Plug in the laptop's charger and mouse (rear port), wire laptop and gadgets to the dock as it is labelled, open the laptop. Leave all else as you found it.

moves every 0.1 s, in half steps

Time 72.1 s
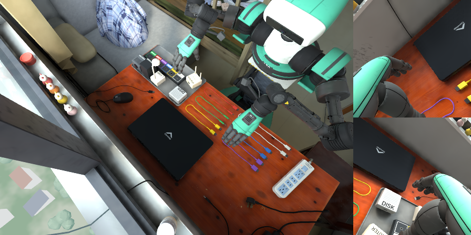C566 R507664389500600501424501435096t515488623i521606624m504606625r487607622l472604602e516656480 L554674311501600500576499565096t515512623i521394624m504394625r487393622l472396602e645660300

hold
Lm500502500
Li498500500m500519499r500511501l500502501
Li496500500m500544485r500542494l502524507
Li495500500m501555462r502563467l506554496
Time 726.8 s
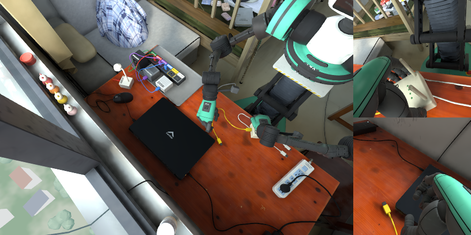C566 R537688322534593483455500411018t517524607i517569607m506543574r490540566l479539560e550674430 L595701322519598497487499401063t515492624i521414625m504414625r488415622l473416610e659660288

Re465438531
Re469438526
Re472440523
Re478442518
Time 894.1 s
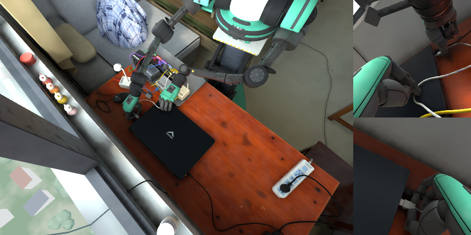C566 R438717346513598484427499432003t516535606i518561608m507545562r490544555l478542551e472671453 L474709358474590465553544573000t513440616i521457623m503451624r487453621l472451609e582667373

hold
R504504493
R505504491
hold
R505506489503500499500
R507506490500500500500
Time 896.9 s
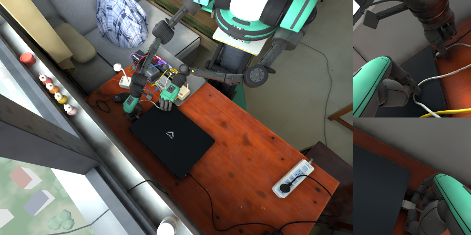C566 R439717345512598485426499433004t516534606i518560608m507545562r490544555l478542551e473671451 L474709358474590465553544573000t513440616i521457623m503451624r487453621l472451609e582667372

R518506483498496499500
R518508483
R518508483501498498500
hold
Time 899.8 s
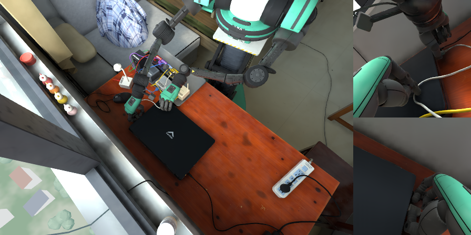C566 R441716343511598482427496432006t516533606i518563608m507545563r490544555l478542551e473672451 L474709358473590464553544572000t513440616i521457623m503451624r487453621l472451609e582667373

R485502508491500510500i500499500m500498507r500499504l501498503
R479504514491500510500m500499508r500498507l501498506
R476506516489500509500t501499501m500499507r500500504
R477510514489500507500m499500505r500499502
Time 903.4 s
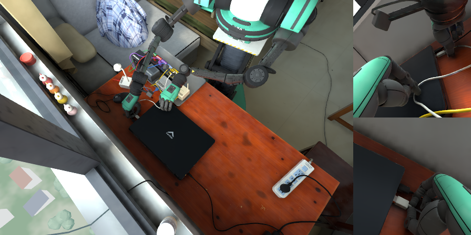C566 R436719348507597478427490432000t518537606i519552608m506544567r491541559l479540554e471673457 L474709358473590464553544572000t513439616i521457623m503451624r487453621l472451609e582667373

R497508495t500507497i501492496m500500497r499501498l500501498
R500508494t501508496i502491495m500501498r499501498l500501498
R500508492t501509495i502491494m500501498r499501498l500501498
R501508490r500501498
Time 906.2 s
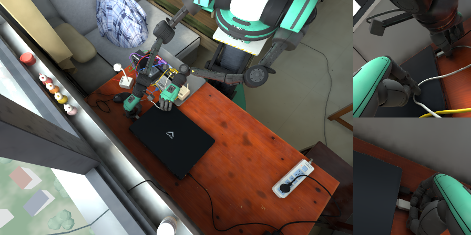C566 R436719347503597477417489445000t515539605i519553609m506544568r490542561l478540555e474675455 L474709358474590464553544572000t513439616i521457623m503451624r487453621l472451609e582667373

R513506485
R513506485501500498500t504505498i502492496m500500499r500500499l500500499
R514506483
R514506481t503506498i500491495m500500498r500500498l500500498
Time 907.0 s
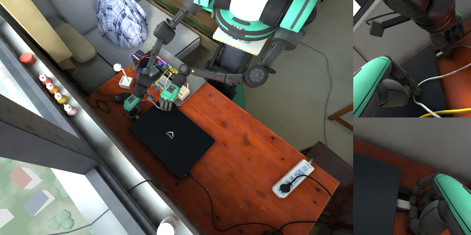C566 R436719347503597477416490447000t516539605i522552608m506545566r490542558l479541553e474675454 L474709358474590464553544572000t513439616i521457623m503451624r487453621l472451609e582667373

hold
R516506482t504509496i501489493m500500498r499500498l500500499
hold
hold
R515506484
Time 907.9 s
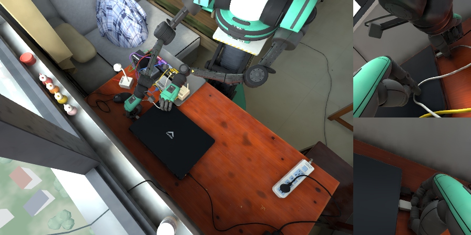C566 R437719346502597477415490448000t513540605i519553608m506545563r489542556l478541551e475675453 L474709358474590464553545572000t513439616i521457623m503451624r487453621l472451609e582667373

R521508479500500500500
R522508477499500497500
R522508477499500497500
hold
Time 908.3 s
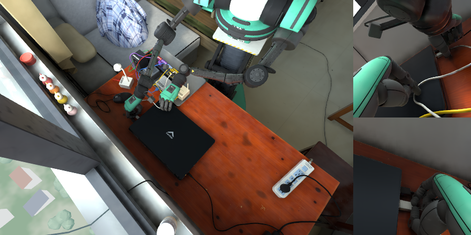C566 R437719346502597477414490450000t513541605i519553608m506545563r489542556l478541551e475675453 L474709358474590464553545572000t513439616i521457623m503451624r487453621l472451609e582667373

R524508478500498500500
hold
hold
hold
R522506477
R524506478
R524504478
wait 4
R524502478
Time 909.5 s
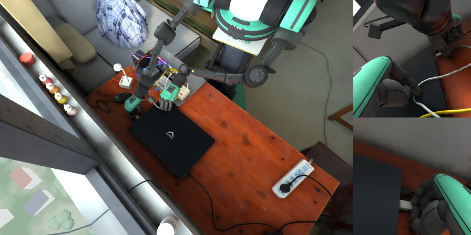C566 R437719346502597477414490450000t513541605i519553608m506545563r489542556l478541551e475675453 L474709358474590464553544572000t513439616i521457623m503451624r487453621l472451609e582667372

R524500478
R524498478
hold
R524500478
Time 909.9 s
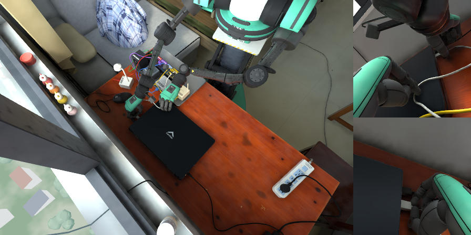C566 R438719346502597477414490450000t513541605i519553608m506545563r489542556l478541551e475675453 L474709358474590464553544572000t513439616i521457623m503451624r487453621l472451609e582667372

hold
hold
R514504483
R508504488
R502504492
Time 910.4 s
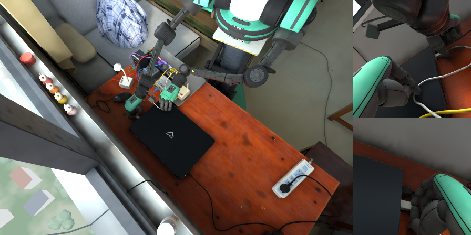C566 R438719346502597477414490450000t514541605i519553608m506545563r489542556l478541551e475675453 L474709358474590464553544572000t513439616i521457623m503451624r487453621l472451609e582667373

R499502497
R499502497
Rt504505497i502491495
Rt503502499i501494497m500500502r500500501l500500501
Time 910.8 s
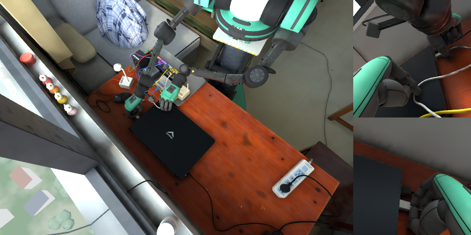C566 R437718347502597477415490449000t515539606i519552608m506545563r489542556l478541551e475675454 L474709358473590464553544572000t513439616i521457623m504451624r487453621l472451609e582667373

Rm500499503r500499503l501499502
Rm500499504l501499503
R499504496
Rt503505498i501493496r500500501
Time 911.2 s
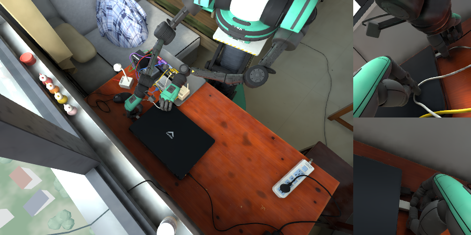C566 R437718347502597477415490449000t515539606i519552608m506544567r490541559l479540554e475675454 L474709358473590464553544572000t513439616i521457623m504451624r487453621l472451609e582667373

R497498497
R492492498t503506497i502492495l500500499
R482488490
R474488482t503508496i501492495m500501498r500501498l500501498
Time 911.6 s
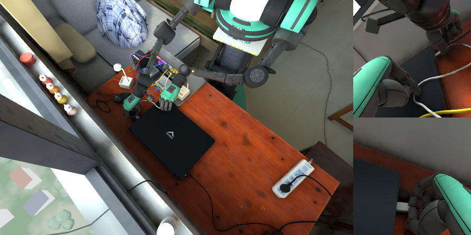C566 R436717346502597477415490449000t516537607i522550608m506544567r490541560l478540554e474675453 L474709358473590464553544572000t513439616i521457623m504451624r487453621l472451609e582667373

R472498475t503509495i500491495 Li496525484
R473504473t503513494i499493495m500500497r500501498l500501498
R476512476t504514493i499499500m500500499l501500499
R482514478t505513494i500502502m500500501r500500501l501500501 Li496526483
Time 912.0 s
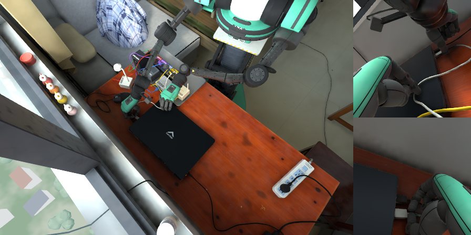C566 R433717344502597477415490448000t512530611i521543604m506544564r490542557l478541552e475673449 L474709358473589464553545572000t513439615i521456623m503450625r487453621l472451609e582667373

R484516483m500500503r500499502l501499502
Rm500500503r500499503l500499503
Rm500499503
R494510492501500498500 L494508492501500498500
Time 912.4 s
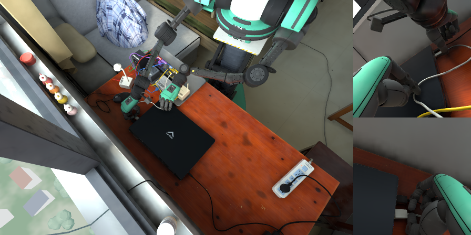C566 R434717344502597477415490448000t512530611i521545605m506544568r490541560l478540555e475673449 L474709358473589464553545572000t513439615i521456623m503450625r487453621l472451609e582667373

Rr500500501l501500501
hold
hold
Ri500500499
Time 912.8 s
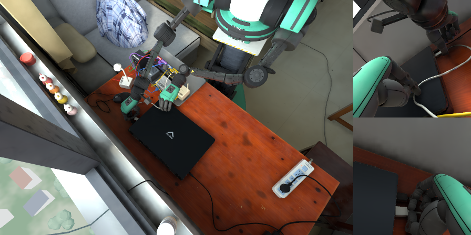C566 R433718343503597477415491448000t513533609i521545605m506543569r490542561l479540555e475673449 L473709357474589463553545572000t513439616i521457623m504451625r487453621l472451609e582667373

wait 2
Lt508475480i497522486m502512492r500498500l500499500
Lt507479485i498517488m501511493r500496500l500496500
Lt505484490i499514490m501509494
L499510497t504488494i500511491m500507495
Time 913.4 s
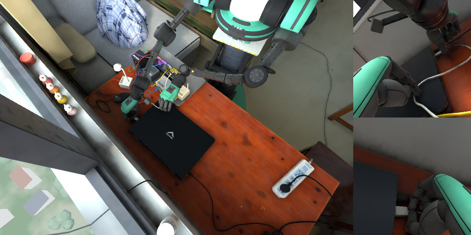C566 R433718343503597477415490448000t514533609i521546605m506543569r490542561l479540555e475673449 L473709357474589464553545572000t513439616i520457621m504451624r487450621l472448609e582667373

R500506500 L499516497t505486492i499515491m501511495r500503500l500503500
R505508506 L499520497t510474478i499522486m503514492
R508508509502502501500 L501526498t510474477m503515492
R510508509502502501500 L499532497t507477481i500517488m501513492r500497500l501497500
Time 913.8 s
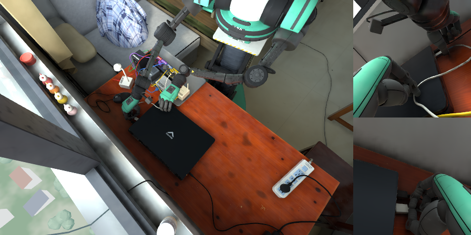C566 R434718344502597477415490449000t515537608i521548605m506543569r490542561l479540555e475674451 L473709357473589463553546572000t513437615i520459620m504450624r487453621l472451609e582667373

R510510509t504508495i500497499 L498538499t505483488i500513490m501511493
R510512509t503508496i500495499r500500499l500500499 L498540499t503489495i501509493m500508495l500497500
Rt503508495i500495498m500501499 L500540500503500497500t501496500i501506496m499506497
Rt502509495i499496498m500501498r500500498 Lt500503505i503502498m499504498
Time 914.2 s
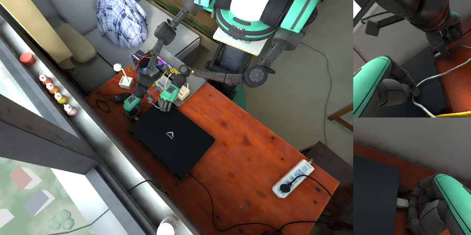C566 R436718346502597477415489449000t516539607i521549606m506544568r490542561l479540555e475675453 L473709357472589463553546571000t510436615i519458619m501449623r487449621l472447609e582668373

Rt503509495l500501499 Lt502511507i505498500m501502499
Rt503510495i501495497m500500498r500500498l500501499 Lt501520508i505495500m501500500
Rt503510495i501494497l500501499 Lt498521507i502494501m500499501
Rt503511494m500500498r500501498l501500499 Lt498516506i501497503m501502502r500504500l500502500
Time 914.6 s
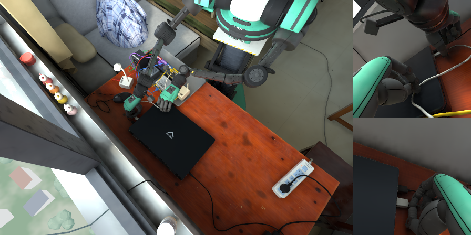C566 R436718346502597477415490449000t516539606i520549606m506544566r490542559l478541554e475675453 L473710357472589463553546571000t514443620i524455618m502447622r487449621l472447609e582668374

Ri501492496l501500499 Lt501494497i498507500m501508500l500504500
Ri500493496m500501498r500501498l500501498 Lt505475481i497516495m503514496
Rt502504498i499498499m500500497r500501498 Lt508466467i495521490m503517493
Rt502501499i499500500m500501498 Lt507472473
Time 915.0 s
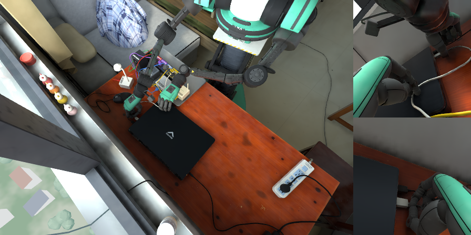C566 R437718346502597477415490449000t516540606i520550606m507545564r490543557l478542552e475675453 L473709358472589463553546571000t514435615i521457620m504450623r487453621l472451609e582668373

Ri500500501m500500501r500500501l501499501 Lt507477478i497523486m501516492
Rt502501499i501500500m500499503r500499503l501499502 Lt508478480
Rm500499504l501499502
Rr500499502l500499502 Lt508477479i497522486m501516492
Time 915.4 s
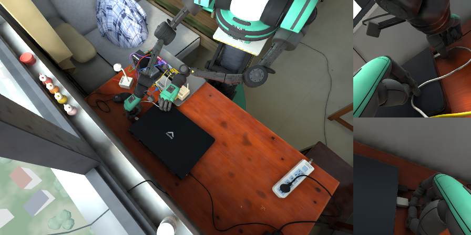C566 R437718347502597477415490449000t517539606i520550606m507544565r490542559l479541553e475675453 L473709358472589463552546572000t514436614i521459621m504451624r487453621l472451609e582668373

Rm500500502 Li497522487
Rr500500501
Rm500500501 Li497522486
Li496523485m502516491
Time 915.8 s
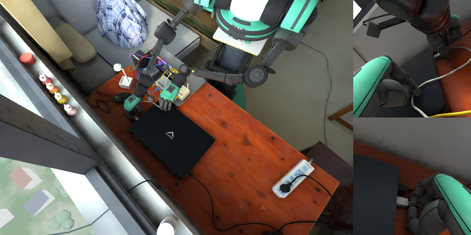C566 R437718347502597477415490449000t517539606i521551606m507544568r490542560l478540554e475675453 L473709358472589463553546571000t514437614i521458622m504451624r487453621l472451609e582668373

hold
hold
hold
hold
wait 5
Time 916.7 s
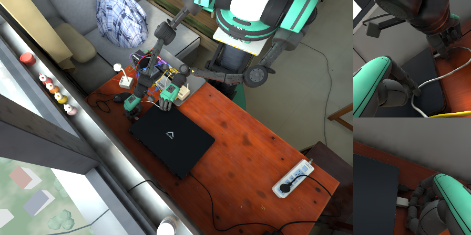C566 R437718347502597477415490449000t517539606i521551606m506544568r490542560l478540554e475675453 L473709358472589463553546571000t513437614i521458622m503452624r487453621l472451609e582668373

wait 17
Rt501502499i500499501
hold
hold
R495508496
R493506496t500499500i499502501m500500502r500500502l501500502
Rt500495500i498508501m500499505r499500503l501499504
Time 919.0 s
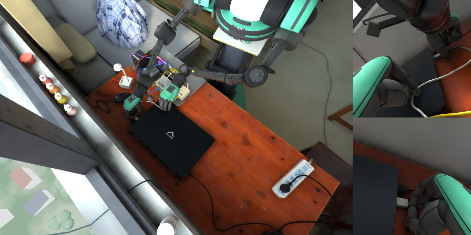C566 R436718346502597477415490449000t517538606i520551606m506544569r490542561l479540556e475675453 L473709358472589463553546571000t513437614i521459622m503452624r487453621l472451609e582668373

R494508498t500494500i498511501m500500506r499501503l500499504
R494510498i498510501r500500502l500499503
R494512498i498508502r500500502
hold
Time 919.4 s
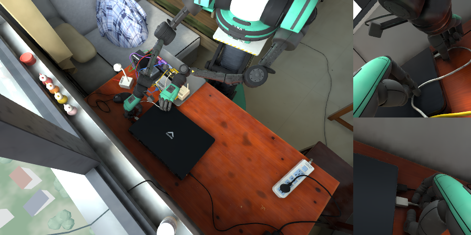C566 R436719347502597477415490449005t517533606i518562607m507544574r490542564l479539559e475675453 L473709358472589463553546571000t513437614i521459622m503452624r487453621l472451609e582668373

Rt501500500i500500501r500499501
Rt501500501i501497500r500499501
hold
Rr500499501
hold
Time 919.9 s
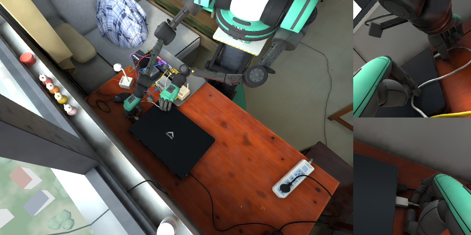C566 R436719347502597477415490449004t518533606i519561608m507544574r490541566l479539559e475675453 L473709358472589463553546571000t513437614i521459622m503452624r487453621l472451609e582668373

Ri499500499
Rt500504500i500495500
hold
Ri501495500
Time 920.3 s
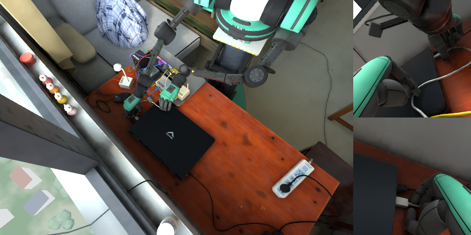C566 R436719347502597477415490449000t518536607i518558608m507544574r490540566l479539559e475675453 L473709358472589463553546571000t513437614i521459622m503452623r487453621l472451609e582668373

Rt500502500i501494500
Ri501494499
Rt500502500i501494499
Rt500502500i501494498
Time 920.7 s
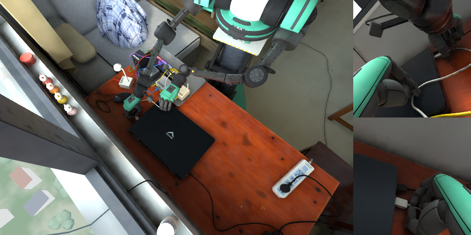C566 R436719347502597477415490449000t518538607i519554609m507544574r490540566l479539559e475675453 L473709358472589463553546571000t513437614i521459622m503452623r487453621l472451609e582668373

R499506496500500500500t500504500i500499499
Rt500504500
Rt500502498i500495497
Rt500503497i501493496m500500498r500500498l500501499
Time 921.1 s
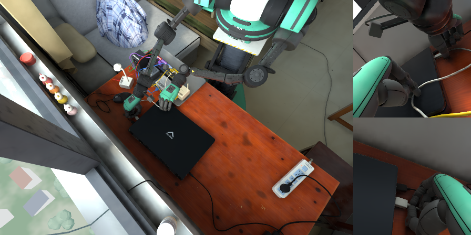C566 R436719347502597477415490449000t517540607i519555609m507544574r490540566l479539559e475675454 L473709358472589463553546571000t513437614i521459622m503452623r487453621l472451609e582668373

Rm500500497r500500497l500501498
R500506494m500500497
R502504492t500504497i501493496m500500497r500500497l501500498
R505504491t501505497i502492496m500500497l501501498
R508504488m500500497r500501498l500501498
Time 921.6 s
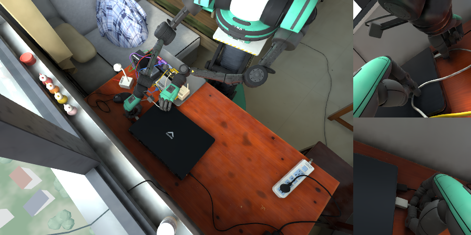C566 R436719347502597477414490449000t518540606i519554609m507544570r490540562l479540556e475675453 L473709358472589463553546571000t513437614i521459622m503453623r487453621l472451609e582668373

R509504486t501506496i502491495m500500497r500501498l500500498
R511504485t501507496i501491495r500501498l500500498
Ri500490495m500500498r500501498
Rt502508496r500501498l500501498
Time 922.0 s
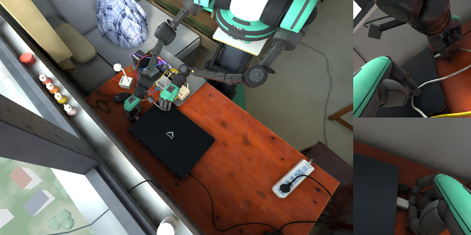C566 R436719347502597477414490450000t516540606i523553608m507544567r490541560l478540554e475676453 L473709358472589463553546571000t513437614i521459622m503453623r487453621l472451609e582668373

Rt502507496i497492495m500500498r500501498
R510504487t502504498i496495497m500500499r500500499
Rt502503498m500500501r500500501l501499501
Rm500500503r500499502l501499502
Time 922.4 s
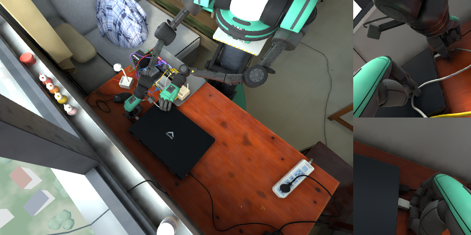C566 R437719346502597477414490450000t514540606i519554609m507544565r490542558l478541553e475676453 L473709358472589463553546571000t513437614i521459622m503453623r487453621l472451609e582668373

hold
R505506489t503504498
R504506487t503505498i501492496
R502506486m500500499
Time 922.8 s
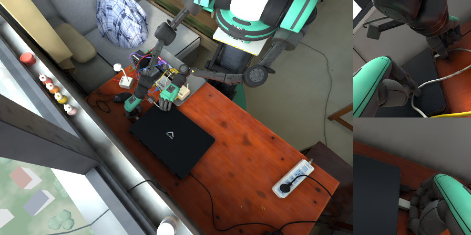C566 R437719346502597477414490449000t515540605i519554609m507544568r490541560l479540555e475675452 L473709358472589463553546571000t513437614i521459622m503453623r487453621l472451609e582668373

R503506484t504506497i502491495r500501499l500500499
R503506484
Rt504508496i502491494m500500499r500501498l500501499
hold
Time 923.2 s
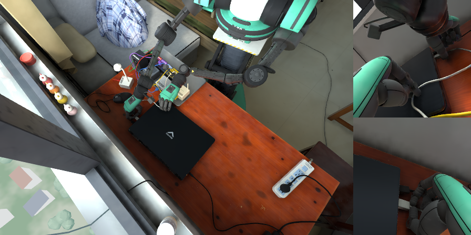C566 R436719345502597477414490450000t515539606i520553608m507544567r490542559l479540554e476675452 L473709358472589463553546571000t513437614i521459622m503453623r487453621l472451609e582668373

Rt504509496i501490494m500500498l500501499
Rt504510495r499500499
Ri502489493m500501498r499500498l500500498
hold
R505506485
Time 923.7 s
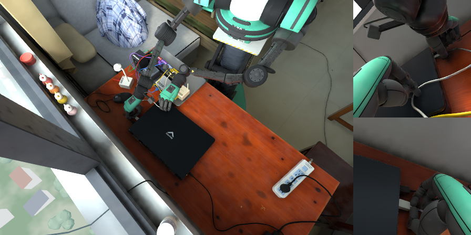C566 R437719345502597477414490449000t514539606i519553608m507545564r490542557l478541552e476675452 L473709358472589463553546571000t513437614i521459622m503453623r487453621l472451609e582668373

R505506483
R508504481
R510504480
R511504478
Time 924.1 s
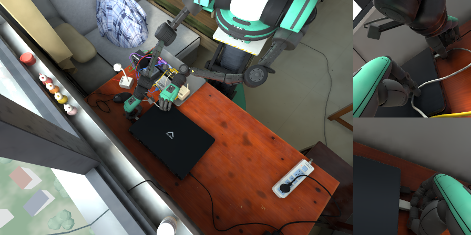C566 R436719345502597477414490450000t514540606i519553608m507545564r490542556l478541551e476675451 L473709358472589463552546571000t513437614i521459622m503453623r487453621l472451609e582668373

R513504479
R513504479
hold
hold
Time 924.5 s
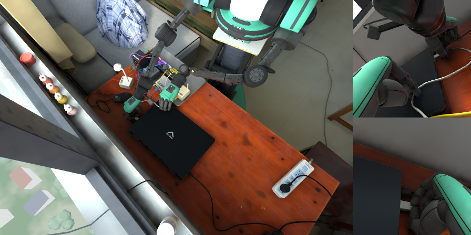C566 R436719344501597478414490450000t514540606i519553608m507545564r490542556l478541551e476675450 L473709358472589463552546571000t513437614i521459622m503453623r487453621l472451609e582668373

hold
R515504479
R517504478
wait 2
R512504483
R506504487
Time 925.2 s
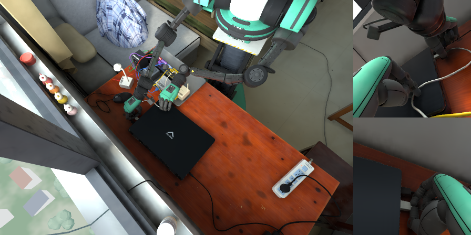C566 R436719344501597478414490450000t514540606i519553608m507545564r490542556l478541551e476675450 L473709358472589463552546571000t513437614i521459622m503453623r487453621l472451609e582668373

R500504494
R495504496
R495504496
hold
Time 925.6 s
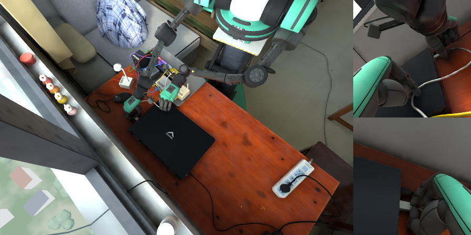C566 R436719344502597477415490449000t514539606i519553608m507545564r490542556l478541551e476675451 L473709358472589463552546571000t513437614i521459622m503453623r487453621l472451609e582668373

hold
Rt504509495i502491494r500501500
R497506497t504503498i501498497m500500502r500500502l501499502
Rt503496500i499506499m499499507r500498506l501498506
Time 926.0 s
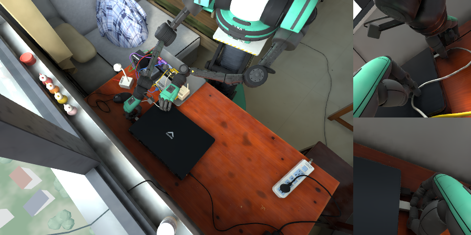C566 R436718345502597477415490449000t514539606i519553608m507545564r490542557l478541552e476675451 L473709358472589463553546571000t513437614i521459622m503453623r487453621l472451609e582668373

Rt503493501i499508500m499499509r500498508l501498507
Rt503493501i499509501m500499507
Rt502494501i499504500r500500504l500500503
Rt503495501i500501500m500500502
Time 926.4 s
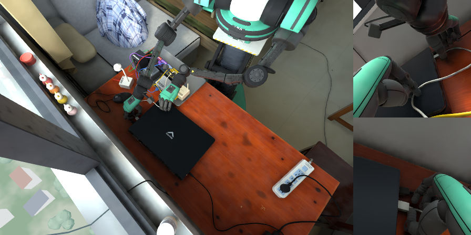C566 R436718345502597477415490449004t516534606i518561608m506544573r490540564l479539558e476675451 L473709358472589463553546571000t513437614i521459622m503453623r487453621l472451609e582668373

hold
R497504495
hold
Rt502499501
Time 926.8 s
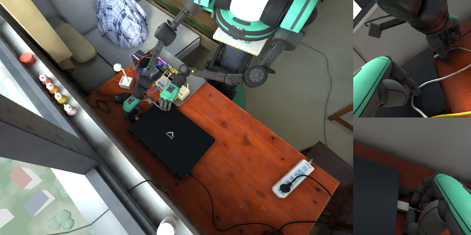C566 R436718345502597477415490449007t517531606i518561608m506544574r490540566l478539559e476675451 L473709358472589463553546571000t513436614i521459622m503453623r487453621l472451609e582668373

R497506495
Rt502500501
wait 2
R494484500t502500501
R490460505t502501501
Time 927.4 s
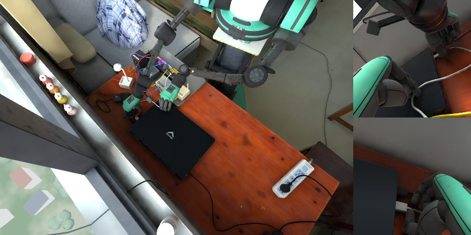C566 R435715345502597477415489449007t519531607i518561608m506544574r490540566l478539559e475675452 L473709358472589463553546571000t513436614i521459622m503453623r487453621l472451609e582668373

R488438517
R490430531t499501499e473480533
R490426539
R491426543
